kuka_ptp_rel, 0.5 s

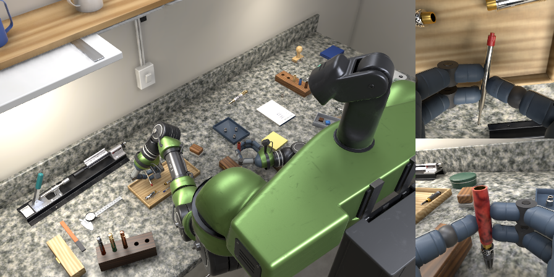R joints 23 4 81 88 -90 -3, 614 -215 61, 89 46 -5, 46 -89 0, 9, tips 0 -14 130, 12 12 130, -12 12 130. L joints -16 36 63 -42 -95 -80, 704 123 29, 19 -1 -98, 8 100 0, 2, tips 0 10 129, 12 -9 131, -12 -10 130. Torso joints 683. Base. Camera -263 502 1206, 60 -40 -70, -56 -83 -1

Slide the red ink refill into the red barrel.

R: GRIP(0.0)
L: PTP_REL {A1 0.00, A2 0.21, A3 -0.03, A4 0.51, A5 -0.32, A6 0.17}
L: GRIP(0.0)
